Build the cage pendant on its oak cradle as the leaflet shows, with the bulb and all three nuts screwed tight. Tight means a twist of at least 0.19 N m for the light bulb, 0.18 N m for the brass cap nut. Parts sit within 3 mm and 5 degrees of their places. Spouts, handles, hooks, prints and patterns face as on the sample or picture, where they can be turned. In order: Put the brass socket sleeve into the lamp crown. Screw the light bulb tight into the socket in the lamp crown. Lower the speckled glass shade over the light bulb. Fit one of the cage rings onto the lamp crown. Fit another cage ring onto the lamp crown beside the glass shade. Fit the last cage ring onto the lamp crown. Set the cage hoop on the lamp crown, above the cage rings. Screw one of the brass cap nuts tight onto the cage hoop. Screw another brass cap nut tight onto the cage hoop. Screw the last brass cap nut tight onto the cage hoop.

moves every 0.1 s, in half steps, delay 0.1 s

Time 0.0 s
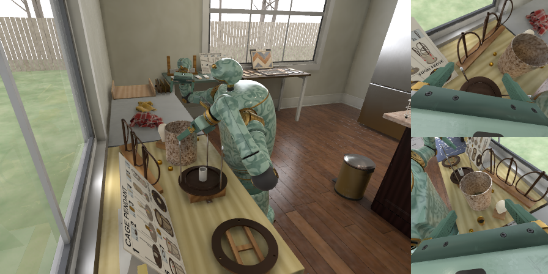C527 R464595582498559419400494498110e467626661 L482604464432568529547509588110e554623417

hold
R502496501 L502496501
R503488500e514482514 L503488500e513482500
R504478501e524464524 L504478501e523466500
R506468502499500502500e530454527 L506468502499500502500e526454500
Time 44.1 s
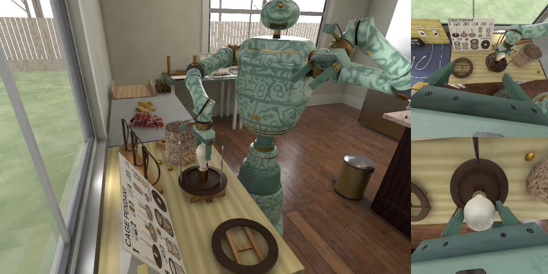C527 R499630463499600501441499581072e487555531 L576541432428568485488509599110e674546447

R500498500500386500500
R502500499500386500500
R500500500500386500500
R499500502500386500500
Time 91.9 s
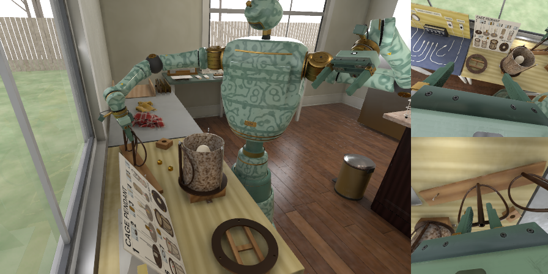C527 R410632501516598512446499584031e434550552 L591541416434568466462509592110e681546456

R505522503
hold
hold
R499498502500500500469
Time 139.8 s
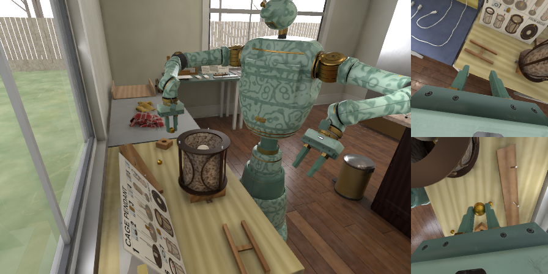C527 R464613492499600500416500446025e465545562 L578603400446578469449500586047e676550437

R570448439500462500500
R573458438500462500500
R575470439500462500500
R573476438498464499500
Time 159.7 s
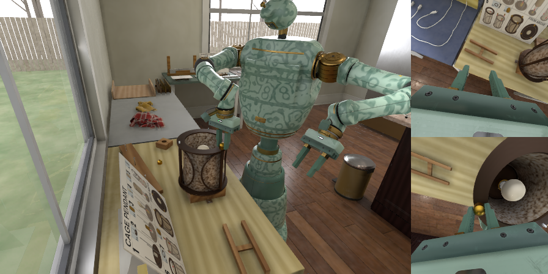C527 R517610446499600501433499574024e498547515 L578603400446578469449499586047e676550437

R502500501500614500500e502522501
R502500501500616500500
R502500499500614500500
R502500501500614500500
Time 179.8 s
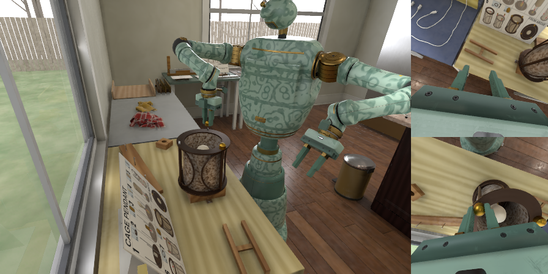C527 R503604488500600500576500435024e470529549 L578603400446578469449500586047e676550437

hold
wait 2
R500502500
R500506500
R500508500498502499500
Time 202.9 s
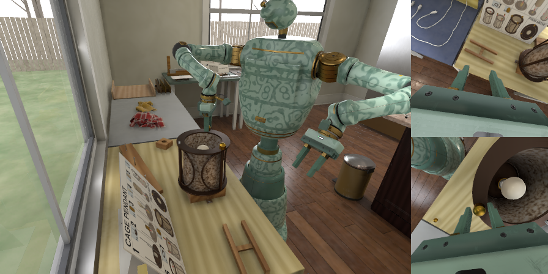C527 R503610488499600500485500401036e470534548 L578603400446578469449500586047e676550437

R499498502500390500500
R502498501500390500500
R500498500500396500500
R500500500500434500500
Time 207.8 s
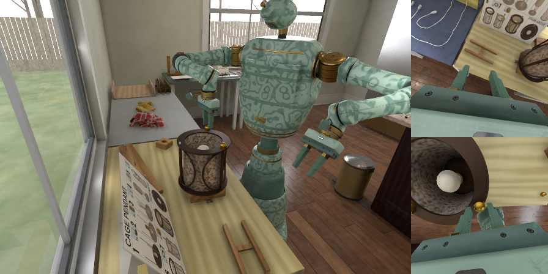C527 R502604489500600500447499585035e468545552 L578603400446578469449499586047e676550437

R442470548500470500500
R430504567500468500500
R435532579500470500500
R445542586500472500500
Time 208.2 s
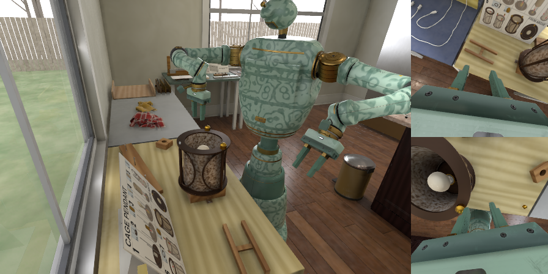C527 R490602499500600500432500573044e465541564 L578603400446578469449499586047e676550437

R457548589502474501500
R466550592502476501500
R476554595500478500500
R484554595500478500500
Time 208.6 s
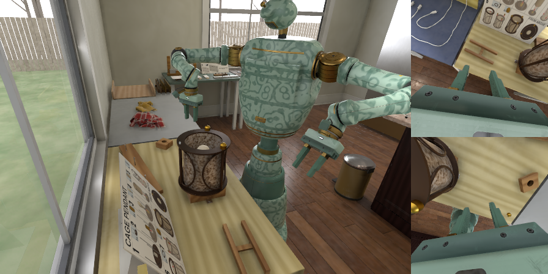C527 R482612518500600500419500559044e463544584 L578603400446578469449499586047e676550437

R491554595500480500500
R496556597500482500500
R501556596500482500500
R505556595502482501500
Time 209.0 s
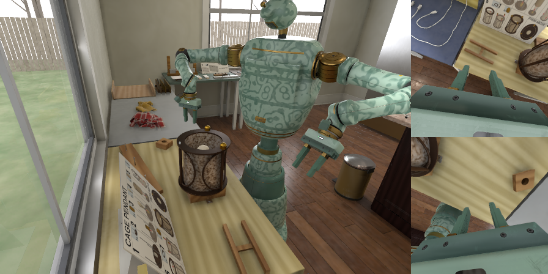C527 R480624538500600500411500546044e466547604 L578603400446578469449499586047e676550437

R508558594502482501500
R511558591500484500500
R513560589500484500500
R515562590500484500500
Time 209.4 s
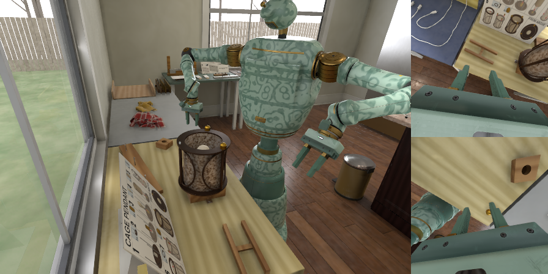C527 R483638560500600500406500533044e475547623 L578603400446578469449499586047e676550437

R516566588500484500500
R517570582500484500500
R518576574500484500500
R515578561500486500500
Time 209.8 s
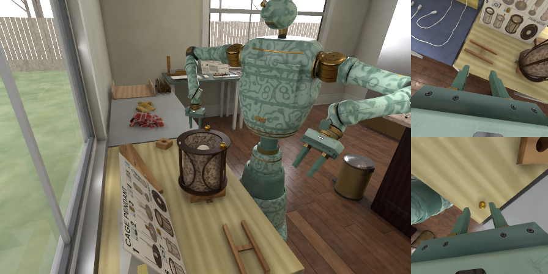C527 R486651576500600500403500522044e479547628 L578603400446578469449499586047e676550437

R510566543500490500500
R506544521500492500500
R502524507
R501512502
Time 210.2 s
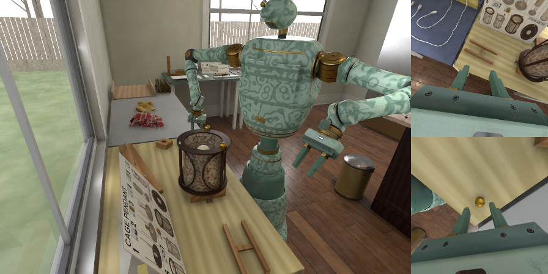C527 R488663583501600500401501515044e478550626 L578603400446578469449500586047e676550437

hold
R500502500
hold
hold
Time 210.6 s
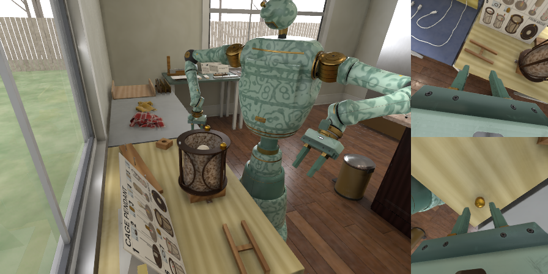C527 R488664584501600500401500515044e477551625 L578603400446578469449500586047e676550437

hold
R498516499500502500500
R498532499500504500500
R498540499500504500500
R500536500
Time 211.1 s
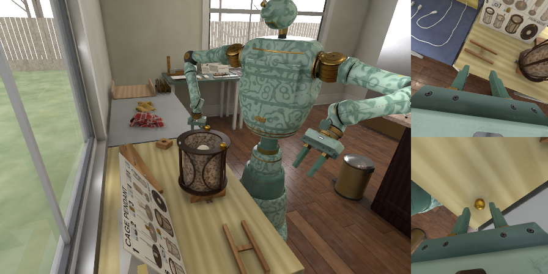C527 R488668584501600500401500516044e476553623 L578603400446578469449500586047e676550437

R500520500
R501506498
hold
R500500500500500500460
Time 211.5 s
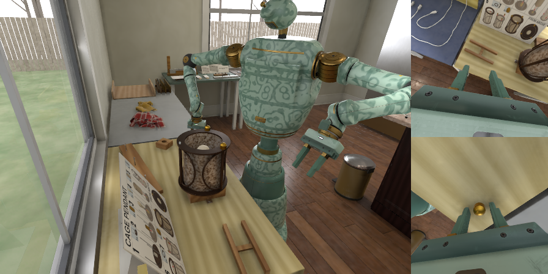C527 R488672583501600500401501517044e475556620 L578603400446578469449500586047e676550437

R499500502500500500460
R499498502500500500462
hold
hold
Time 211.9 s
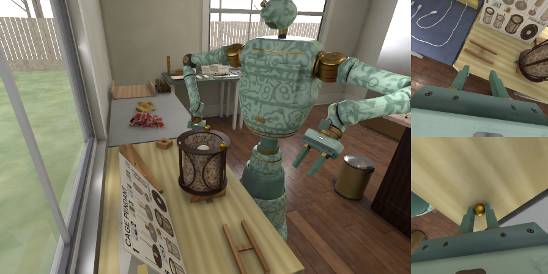C527 R488672584501600500401501517024e475556620 L578603400446578469449500586047e676550437

hold
R502500501
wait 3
R501476498500496500500
R498452493499490502500
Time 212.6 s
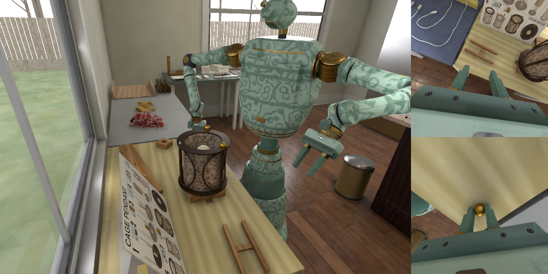C527 R488672584501600500401501517024e475556620 L578603400446578469449500586047e676550437

R497428474499480502500
R496412457500470500500
R495408438501466498500
R495414425501464498500
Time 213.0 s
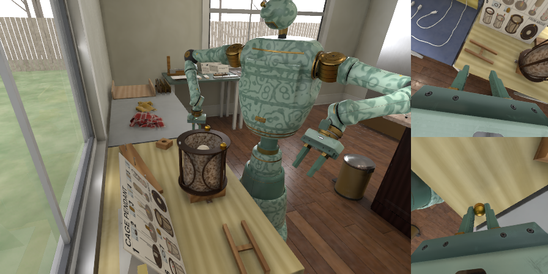C527 R487659579499600500400499504024e478550626 L578603400446578469449500586047e676550437

R493422417500464500500
R493428412500464500500
R492432408500464500500
R490434405500464500500e465504433
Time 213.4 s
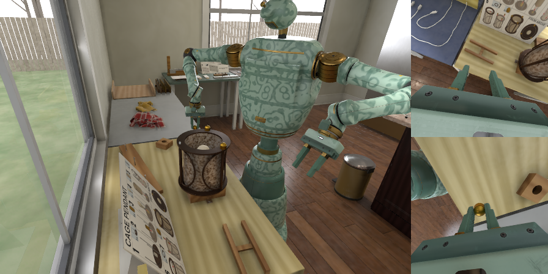C527 R485642562500600500402500478024e475549622 L578603400446578469449500586047e676550437

R491438403500466500500e463496422
R492440402500466500500
R492444402500466500500
R492444400500464500500
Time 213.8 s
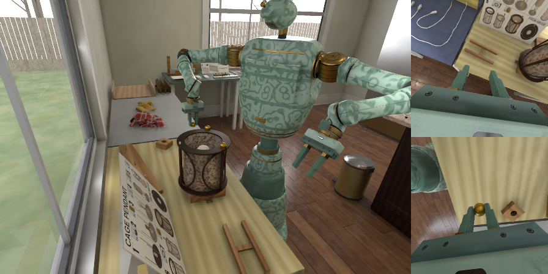C527 R483629541500600500411500454024e468548607 L578603400446578469449500586047e676550437

R492448400500464500500
R491448397499466502500
R491452397498466501500
R491452397498464499500
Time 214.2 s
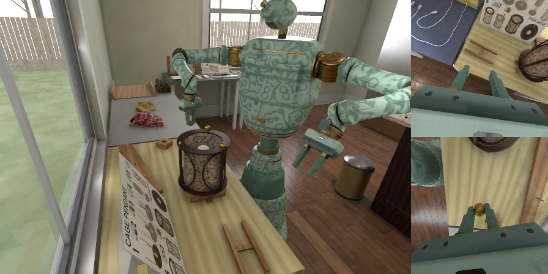C527 R481618520500600501426500433024e463545587 L578603400446578469449500586047e676550437

R491454397498464499500
R489456395500462500500
R489462395499462502500
R490462393498462501500
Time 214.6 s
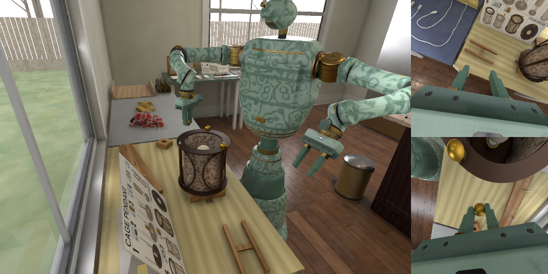C527 R479609498500600501446501416024e464540567 L578603400446578469449500586047e676550437

R491466397498462501500
R492472400498462499500
R491480403498462499500
R492486408499462502500
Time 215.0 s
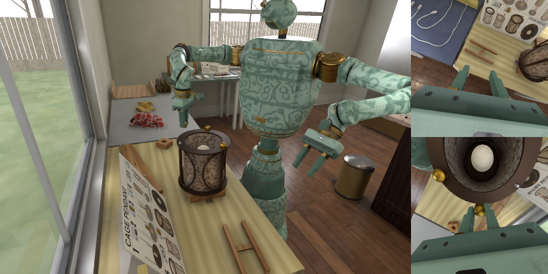C527 R477602476500600501471501404024e471536547 L578603400446578469449500586047e676550437

R491498418499462502500
R491508431498462501500
R493520452498468501500
R495524475499478502500
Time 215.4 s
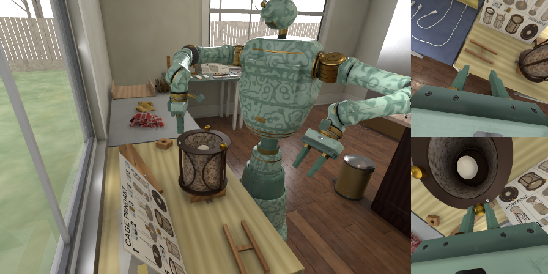C527 R476601458500600501499501400024e482537529 L578603400446578469449500586047e676550437

R497520491499488502500
R499510498500494500500
hold
R500500500
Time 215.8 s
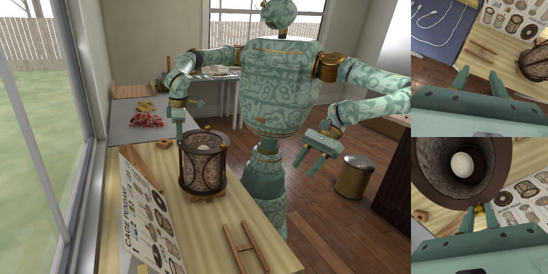C527 R475605454500600501510501401024e486539525 L578603400446578469449500586047e676550437

hold
hold
hold
R499502502
R499506502499498502500
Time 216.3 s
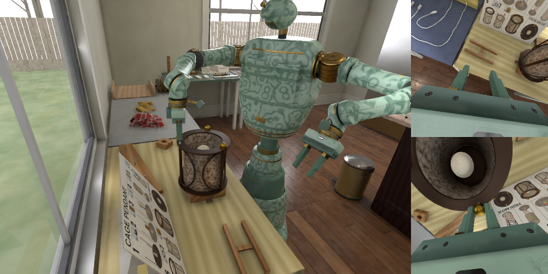C527 R475605454500600501511501401024e486539525 L578603400446578469449499586047e676550437

R499510502
R502510501
R502510501
R502510501
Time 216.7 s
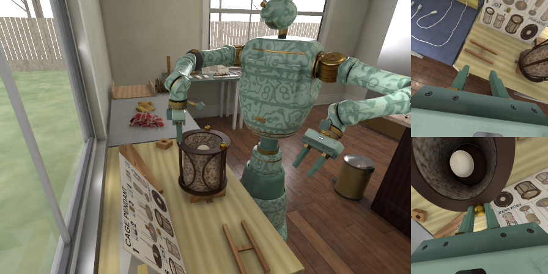C527 R475607454499600501511501401024e486540525 L578603400446578469449499586047e676550437

R499510502
R499508502
R500508500
R500510500
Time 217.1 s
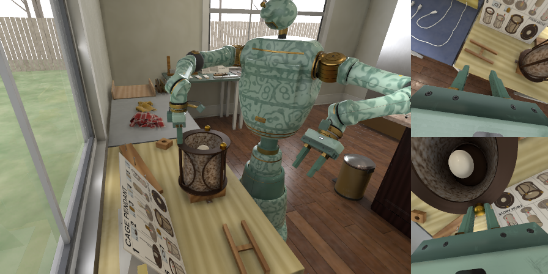C527 R475609454499600501511501401024e486542525 L578603400446578469449499586047e676550437

R500510500498500501500
R500498500
R500498500500500500500
hold
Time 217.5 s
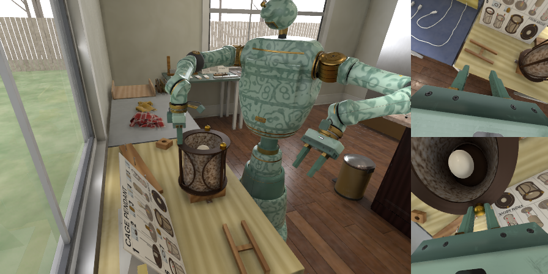C527 R475609454499600501511501401024e487542524 L578603400446578469449499586047e676550437

hold
hold
hold
R498500499498544501500
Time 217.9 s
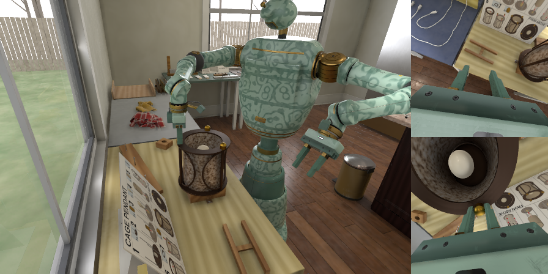C527 R475609454499600501511501401024e487542524 L578603400446578469449499586047e676550437

R498500499498588501500
R498500499498608501500
R498500501498608501500
R498500501499610502500
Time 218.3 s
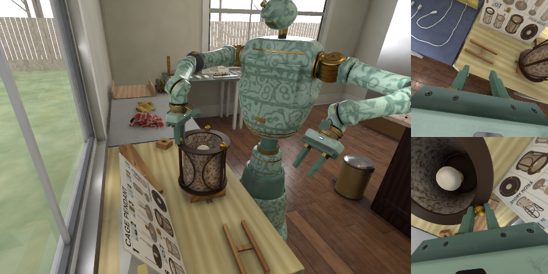C527 R475610454499600501453501412024e487543524 L578603400446578469449499586047e676550437

R499500502499610502500
R499500502499610502500
R499500502499608502500
R499500502499608502500
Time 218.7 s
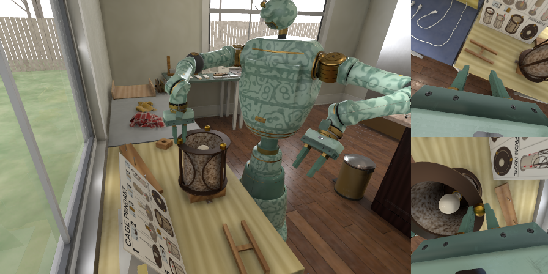C527 R475610454500600501404500472024e486543525 L578603400446578469449499586047e676550437

R499500502501610502500
R501500502501610502500
R501500502501610502500
R501500502502608501500e502514499
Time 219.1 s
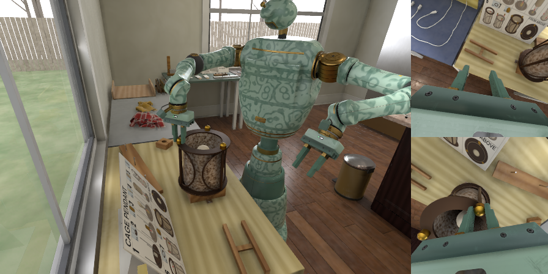C527 R475610454500600501419499558024e486545525 L578603400446578469449499586047e676550437

R501500502502608501500
R501500502502610501500
R503500503502610501500
R503500503502610499500
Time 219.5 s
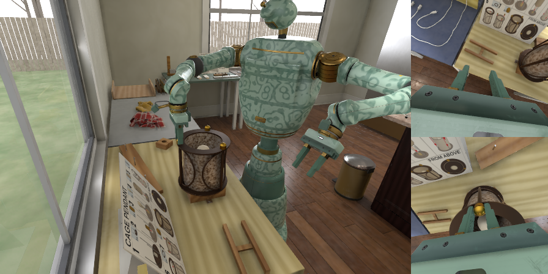C527 R475610454499600500474499597024e486547525 L578603400446578469449500586047e676550437

R503500503502610499500
R504500501501610498500
R504500501501610498500
R504500501501610498500
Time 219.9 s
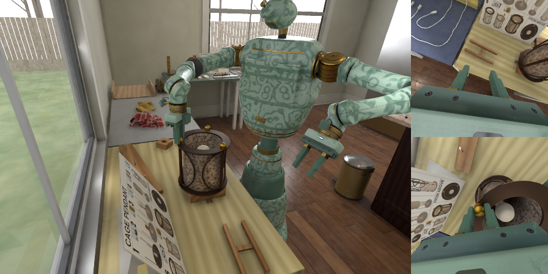C527 R475610454499600500551500586024e486549526 L578603400446578469449500586047e676550437

R504500499501610498500
R502500499499610498500
R502500499499610498500
R502500499499610498500
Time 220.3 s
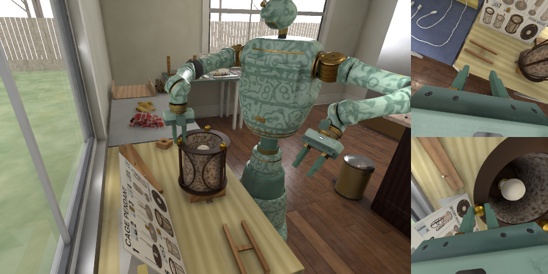C527 R475610455499600500597501523024e486550526 L578603400446578469449500586047e676550437

R502500499499604498500
R502500499498578499500e502516501
R501500498498548499512
R501500498499522498500
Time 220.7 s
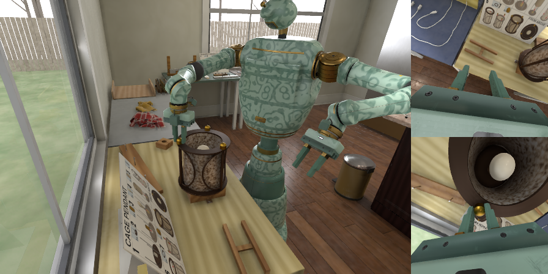C527 R475610455499600501591501459025e487553526 L578603400446578469449500586047e676550437

hold
hold
R499500502500492500500
R499500502500454500500
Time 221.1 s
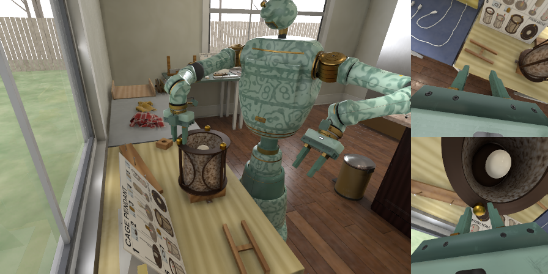C527 R475610454500600500589500454036e487553525 L578603400446578469449499586047e676550437

R502498501500414500500
R502498501498396499500
R500498500498392499500
R499498502500390500500
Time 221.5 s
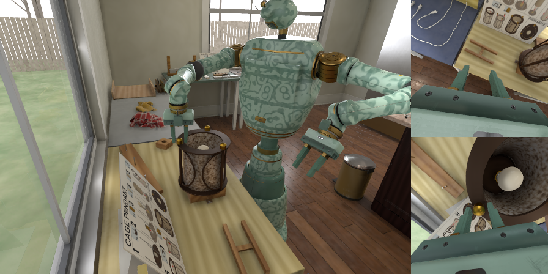C527 R475610454500600500599500513036e486552526 L578603400446578469449499586047e676550437

R499498502500390500500
R500498500500390500500
R500500500500390500500
R502500501500390500500
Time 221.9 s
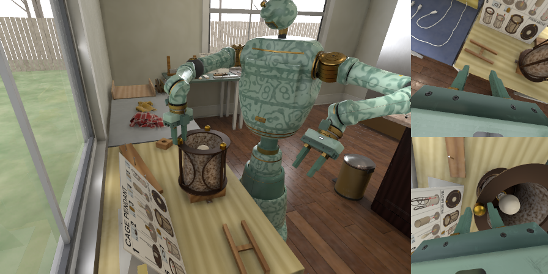C527 R475610454500600501560499580036e486549525 L578603400446578469449499586047e676550437

R500498500500390500500
R499498502500390500500
R499498502500390500500
R499498502500390500500
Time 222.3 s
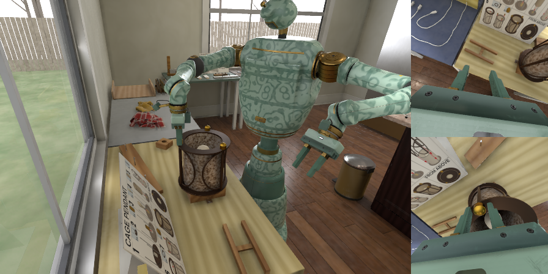C527 R475610454500600502484498599036e487547524 L578603400446578469449499586047e676550437

R500498500500392500500
R500500500500390500500
R500500500500390500500
R500498500500390500500
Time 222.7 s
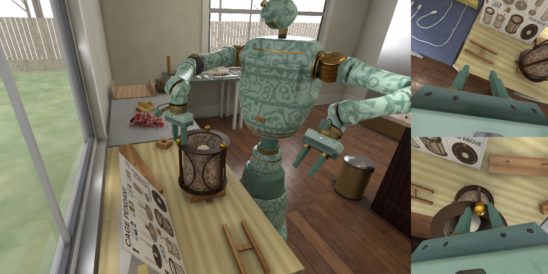C527 R475610454499600502418498557036e487545524 L578603400446578469449499586047e676550437

R499498502500390500500
R499500502500390500500
R500500500501390498500
R500498500501388498500
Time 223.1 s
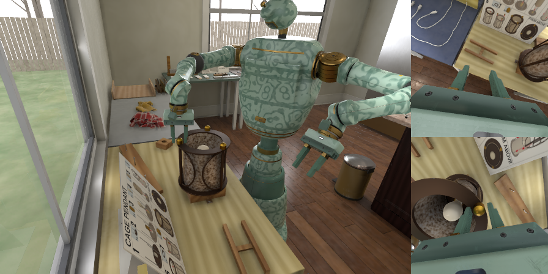C527 R475610454498600501402498482036e487544524 L578603400446578469449499586047e676550437

R500498500500388500500
R499498502498390499500
R500500500500390500500
R500500500500390500500
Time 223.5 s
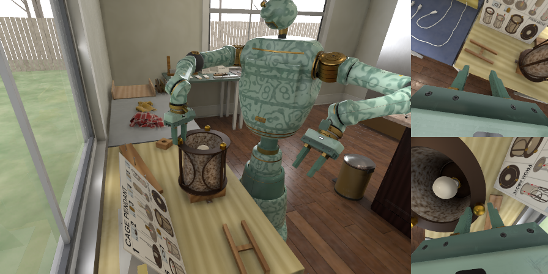C527 R475610454498600500445499416036e486542525 L578603400446578469449499586047e676550437

R502498501500390500500e498502501
R502498501501392498500
R499500502500390500500
R499500502500390500500
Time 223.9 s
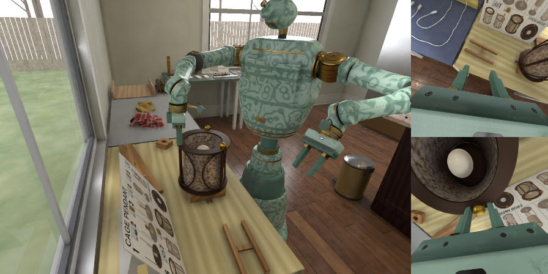C527 R475610454499600500521500402036e486542525 L578603400446578469449499586047e676550437

R502498501500396500500
R500498500500434500500
R500498500500476500500
R499500502500496500500
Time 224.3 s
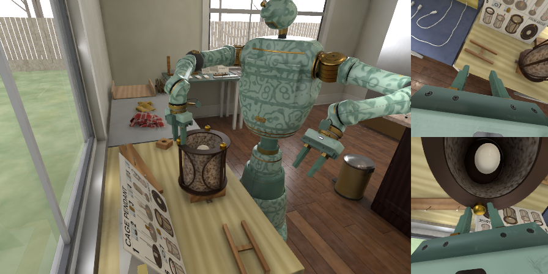C527 R475610454500600500572500431036e486541525 L578603400446578469449499586047e676550437

R502500501500500500464
hold
hold
hold
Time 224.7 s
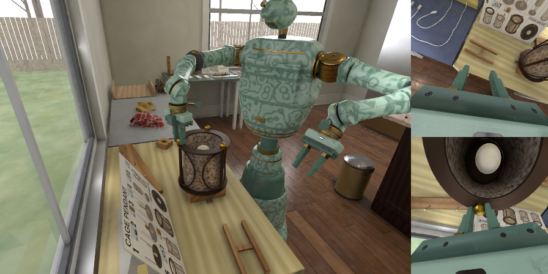C527 R475610454500600500573500431025e486541525 L578603400446578469449500586047e676550437

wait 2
R499498502500546500500
R499498502500592500500
R501498502500614500500
R501498502500614500500
